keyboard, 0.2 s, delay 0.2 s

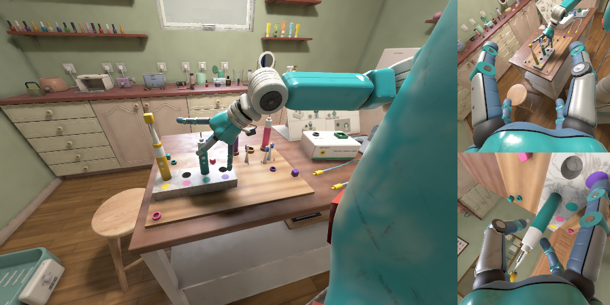R -69 216 359, -67 72 19, -27 0 -96, 35, tips 0 -24 123, 93 0 111, 0 24 123, -92 0 112. L -356 -70 -8, 49 40 78, 86 -40 -33, 126, tips 0 73 123, 73 0 123, 0 -73 123, -73 0 123. Base. Head -49 33. Camera 350, 0 55 84, 100 0 0

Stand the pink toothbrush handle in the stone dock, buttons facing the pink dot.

R> d1 r30 k1 e1 l1 ring -3 0 -2
